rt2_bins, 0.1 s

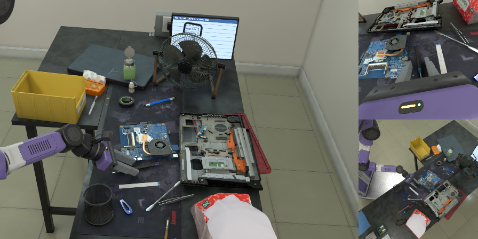R 628 -149 18, 69 -33 -64, -44 -90 -1, 41. Camera -12 -923 1020, 58 53 -62, 71 -70 7

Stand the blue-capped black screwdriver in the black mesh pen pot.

0 128 128 128 128 128 128 167
